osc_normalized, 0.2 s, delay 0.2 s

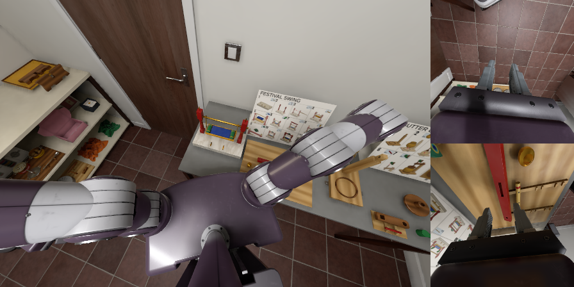R 190 -469 102, 17 30 -94, -86 51 1, 46. L 75 465 281, 0 1 -100, -82 57 1, 33. Base. Camera 2 -14 858, 45 -10 -89, -21 -98 0

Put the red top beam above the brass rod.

[0.000, -0.004, -0.006, 0.000, 0.000, 0.000, 0.03, 0.000, 0.000, 0.000, 0.000, 0.000, 0.000, 0.31, 0.000, 0.000, 0.000]
